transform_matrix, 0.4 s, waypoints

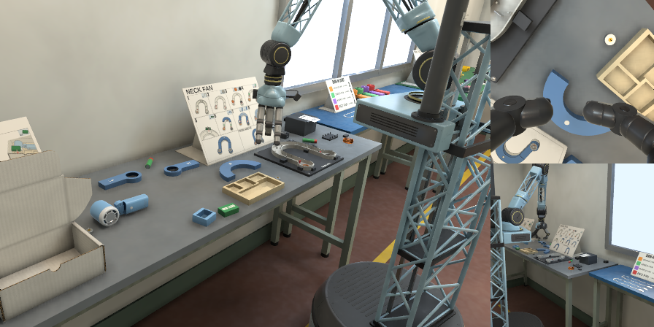R 407 395 154, -1 1 -100, -78 63 1, 27, tips 0 -30 157, 30 123 159, 0 20 160, -30 123 159. Base. Camera -644 1282 626, 73 -55 -40, -58 -81 7
matrix: -0.631 -0.776 -0.007 0.407 -0.776 0.631 0.006 0.395 0.000 0.009 -1.000 0.154; gripper: 0.027; thumb: 0.000 -0.030 0.157; index: 0.030 0.123 0.159; middle: 0.000 0.020 0.160; ring: -0.030 0.123 0.159
base: 0.000 0.000 0.000

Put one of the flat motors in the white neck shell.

matrix: -0.459 -0.888 -0.016 0.388 -0.889 0.459 0.007 0.395 0.001 0.017 -1.000 0.134; gripper: 0.020; thumb: 0.000 -0.022 0.158; index: 0.030 0.124 0.157; ring: -0.030 0.124 0.157
